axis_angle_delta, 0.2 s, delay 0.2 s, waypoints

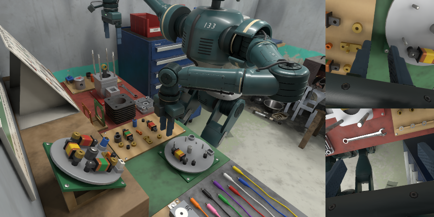R 356 -322 259, 0 0 -100, 0 -100 0, 110. L 427 193 72, 0 0 -100, 7 100 0, 27. Base. Camera 805 614 525, -54 -64 -54, -78 62 5

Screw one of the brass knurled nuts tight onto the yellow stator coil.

left position: -0.6 -3.9 -1.2; rotation: 0.00 0.01 1.00 36.6
base: 0.0 0.0 0.0
